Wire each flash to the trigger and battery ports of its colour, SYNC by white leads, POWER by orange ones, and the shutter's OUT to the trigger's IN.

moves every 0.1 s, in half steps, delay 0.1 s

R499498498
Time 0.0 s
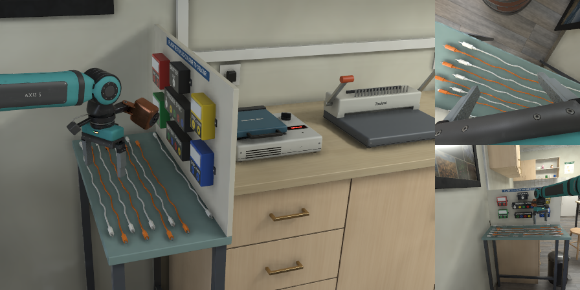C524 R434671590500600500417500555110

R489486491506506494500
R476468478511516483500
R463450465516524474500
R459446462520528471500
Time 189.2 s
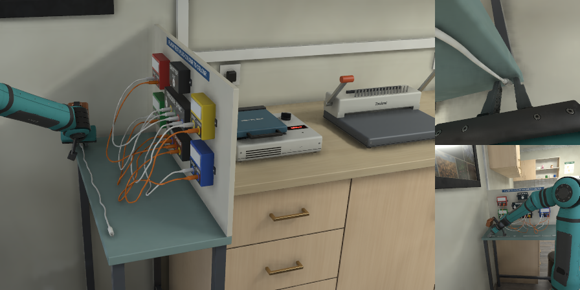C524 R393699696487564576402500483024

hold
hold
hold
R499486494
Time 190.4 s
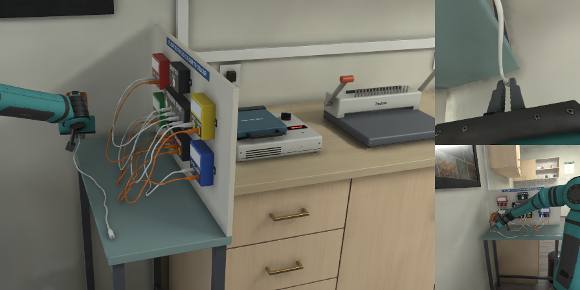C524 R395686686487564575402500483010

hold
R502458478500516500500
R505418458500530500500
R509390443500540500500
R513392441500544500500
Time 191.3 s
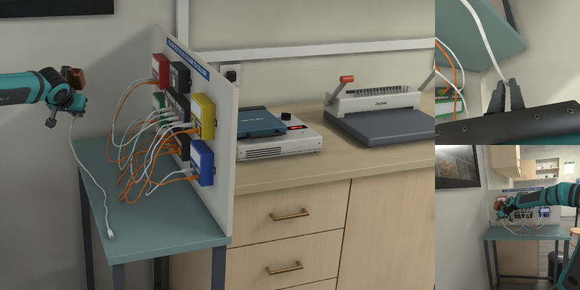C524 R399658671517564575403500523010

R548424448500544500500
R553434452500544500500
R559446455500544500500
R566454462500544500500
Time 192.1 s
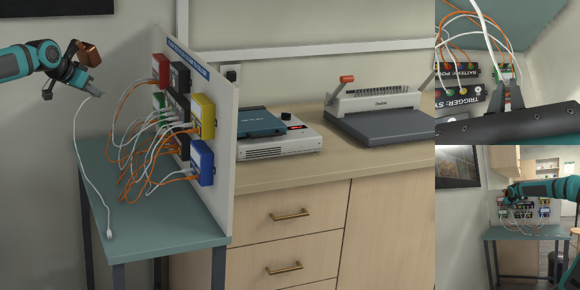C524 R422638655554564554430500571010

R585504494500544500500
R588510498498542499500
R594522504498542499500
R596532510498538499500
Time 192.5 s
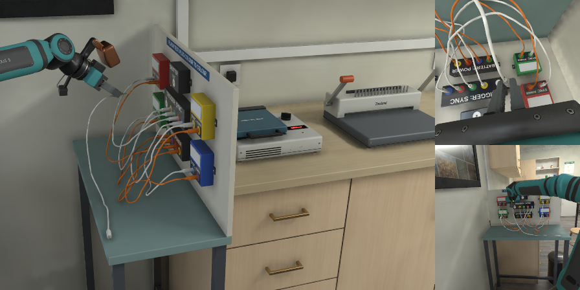C524 R438639654567564537452500588010

R592540517500526500500
R580542521
R552528516
hold
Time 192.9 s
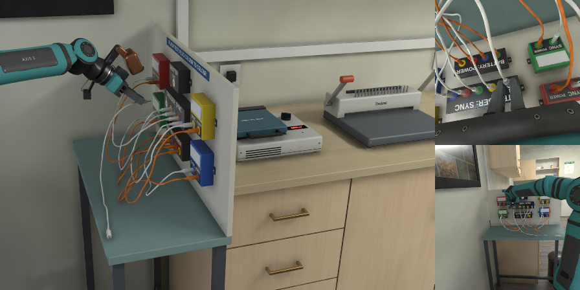C524 R453645657572564527466500594010

hold
hold
hold
hold
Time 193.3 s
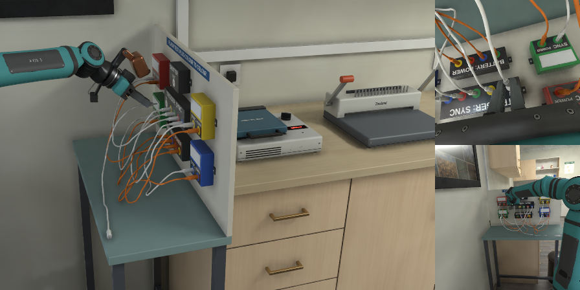C524 R456647658572564527466500594010

hold
hold
R519498505
R536500511
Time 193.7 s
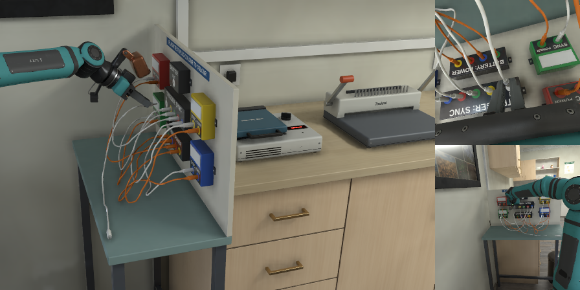C524 R457647658572564527465500594010

R540500513
R527500508
R516496504
R513496505
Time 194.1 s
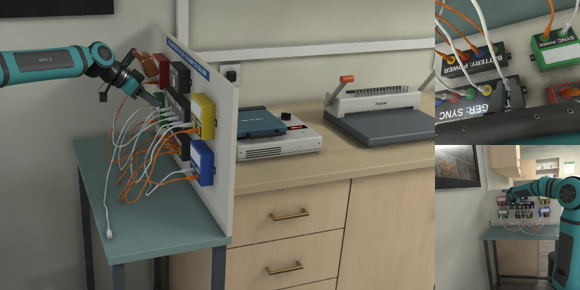C524 R463647661572564527465500594010

R523498508
R528498510
R524498509
R515498505
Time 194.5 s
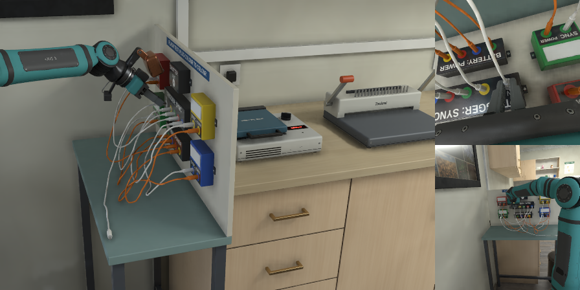C524 R466647662571565526466500594010

R502498501
R494498498
R492498497
hold
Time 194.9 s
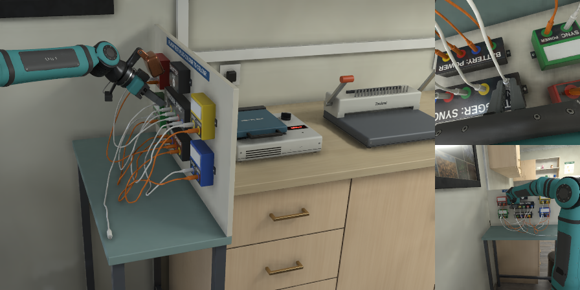C524 R466647662572564526466500594010

hold
R496496499499500502511
R498496499
hold
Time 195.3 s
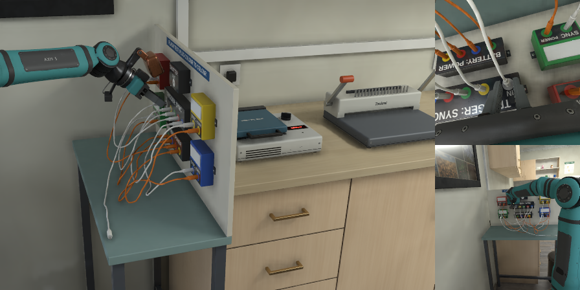C524 R466647662572564526466500594021

R495494496
R473472486500502500500
R450448473501504498500
R436442453501516498500
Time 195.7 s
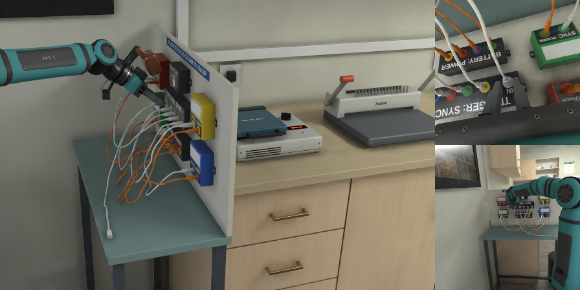C524 R462643660572564526467500594021

R434456434500530500500
R442474420500540500500
R446488414500542500500
R451502405500544500500
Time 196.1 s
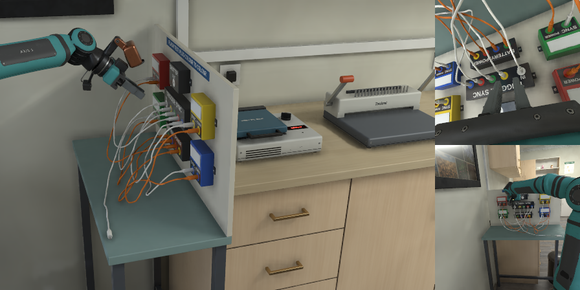C524 R452637648576564512485499599021

R454512400498544502500
R455520396498546502500
R458526393498546502500
R460532389500546500500
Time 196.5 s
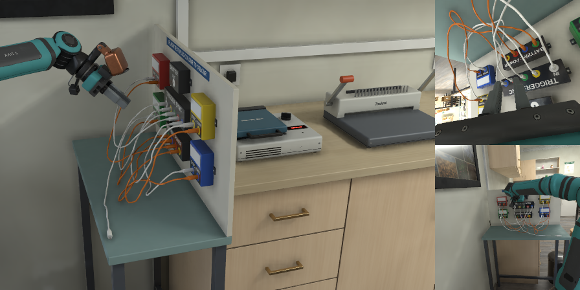C524 R443639630576564490513500599021

R461538387500544500500
R464542385498544500500
R466546387498546501500
R469550390498546501500
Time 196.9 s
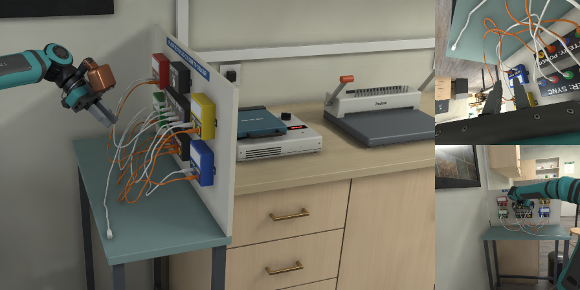C524 R436648606569564467544499590021

R469552390498546501500
R473556389498546501500
R475558391499546503500
R478562395500546503500
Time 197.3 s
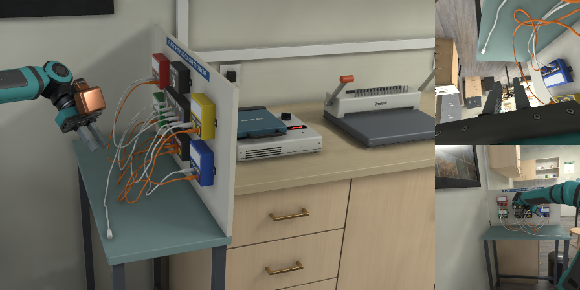C524 R431658586557564448568500574021

R480564399499544501500
R486564404500544500500
R489566409500544500500
R496568419500546500500
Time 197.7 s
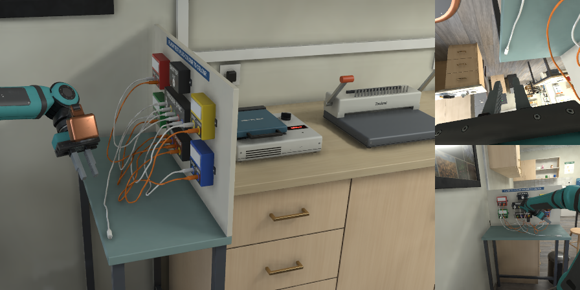C524 R428670568540565435586499552021

R504572428497544501500
R517578444499538502500
R527580457499530502500
R522556474500518500500
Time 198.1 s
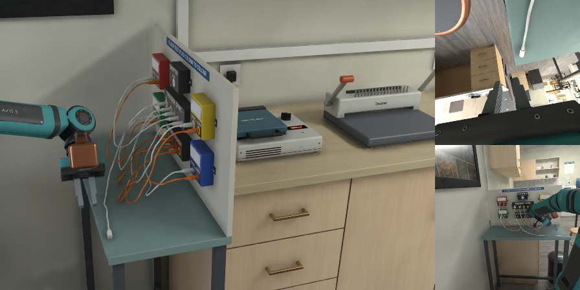C524 R431684557522565427596500529021

hold
hold
R498498499
hold
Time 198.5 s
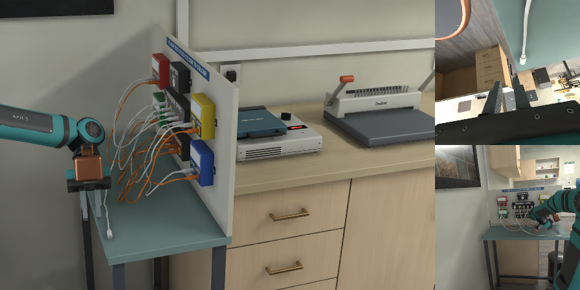C524 R432688555520564426597500526021

hold
hold
R518504503
R538510506
R549516509
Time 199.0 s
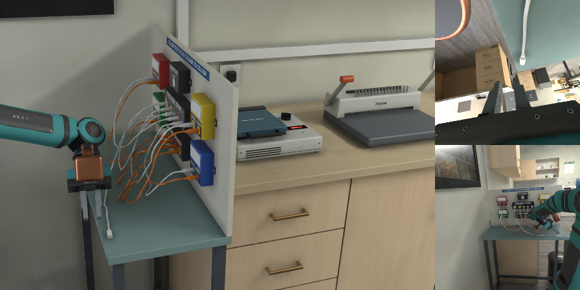C524 R434688556520564426597500526021

R547514508
R530508506
R512502501
R500498500
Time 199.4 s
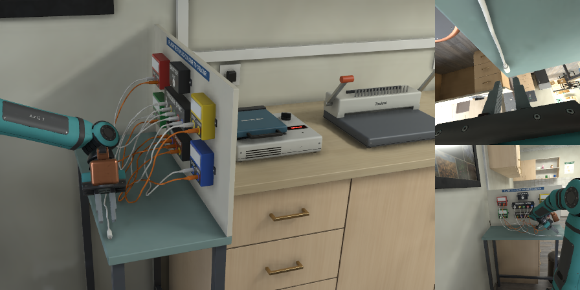C524 R442691557519564426597500526021

hold
hold
hold
R500516494
R501534490
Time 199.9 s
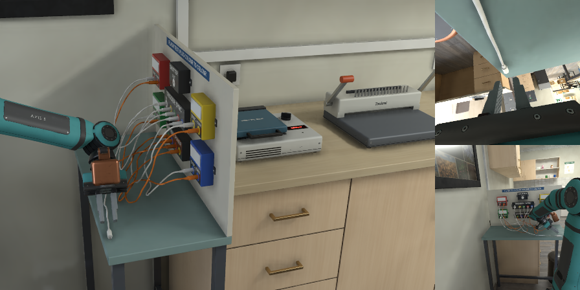C524 R442691557520564426597500526021

R502542492
R499534496
R499518498
hold
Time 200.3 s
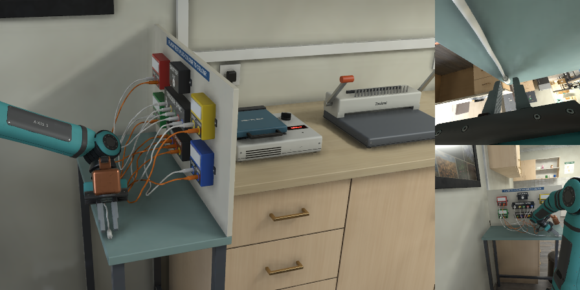C524 R442698556520564426597500526021

R498500499
R498500499500500500479
hold
hold
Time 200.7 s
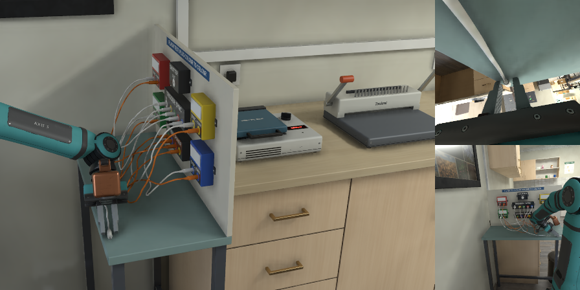C524 R442699556520564426597500526011

hold
R498496499
R490476497
R478456498
R453444496
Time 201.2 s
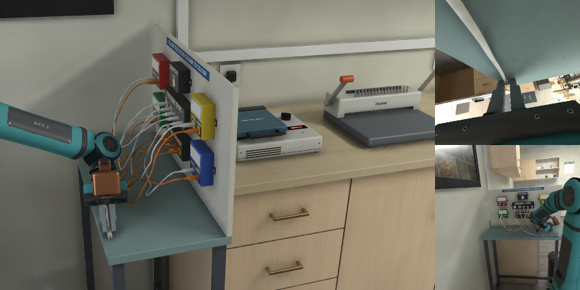C524 R441696556520564426597500526010

R437448496
R449464497
hold
hold
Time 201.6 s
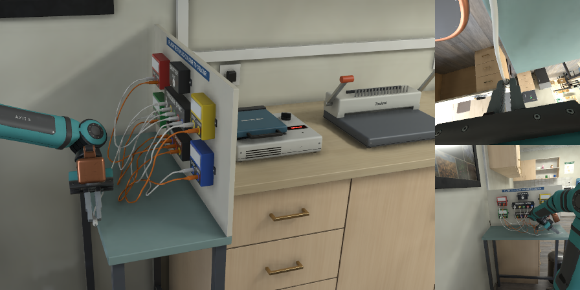C524 R432688556520564426597500526010

hold
hold
hold
R496466522500486500500
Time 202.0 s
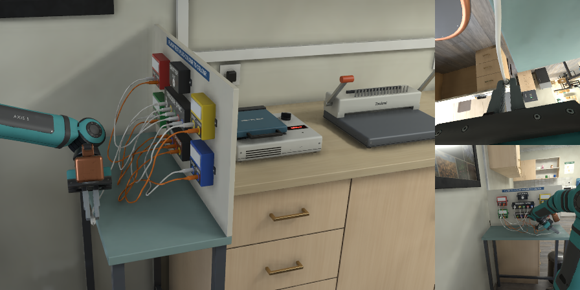C524 R432688556520564426597500526010

R495434548500470500500
R494412565500460500500
R495412568500458500500
R497412571500458500500
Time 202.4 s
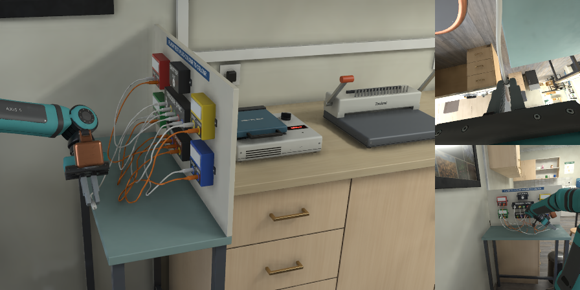C524 R431677565533564431590500543010

R499410572500456500500
R501408571501456498500
R504408574503458500500
R507410576503458500500
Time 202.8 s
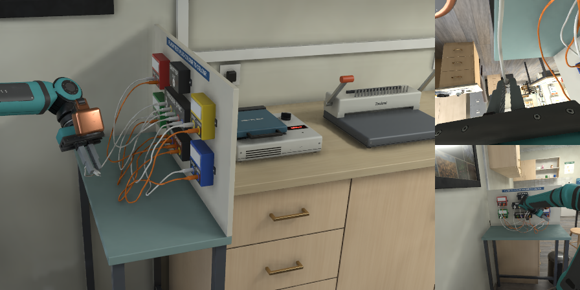C524 R431660578551564443575500566010

R509412578500458500500
R510414575500456500500
R513418577500456500500
R515422575502456499500
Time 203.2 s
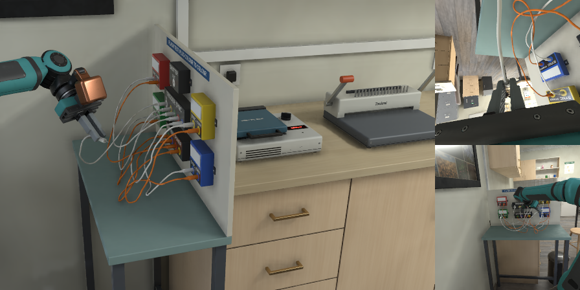C524 R433644593564565459554501584010

R518426575501458497500
R521430574501458497500
R524434574500458500500
R526440571500456500500
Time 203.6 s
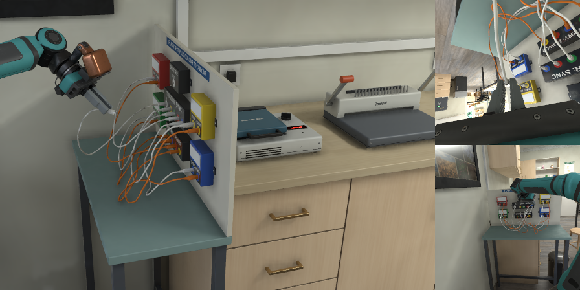C524 R437630608573564478529501596010

R528446569502456499500
R531454565502456500500
R536462564502458500500
R541472560502458498500
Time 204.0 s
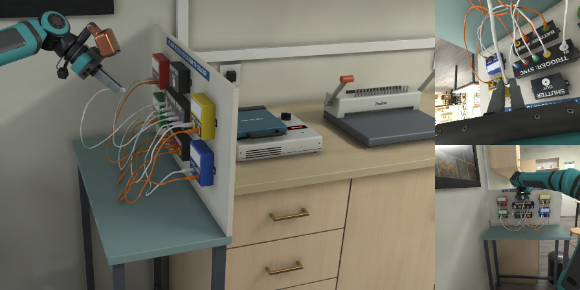C524 R443621621576565499501501600010

R545484557502458498500
R553498553502458498500
R562514553502460500500
R572528545502474500500
